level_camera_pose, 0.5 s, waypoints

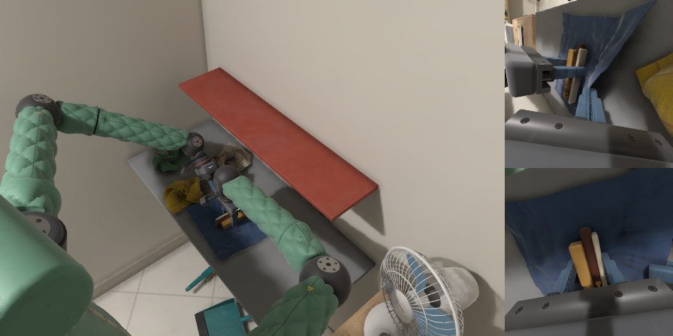R -80 1135 838, 0 100 0, -58 0 82, 46. L -123 1109 926, 45 68 -57, -42 73 54, 2. Base. Camera 1164, 0 72 69, 100 0 0
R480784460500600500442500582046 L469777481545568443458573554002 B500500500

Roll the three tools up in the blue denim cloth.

R477784464501600500442500582040 L469778482546565440459576551000
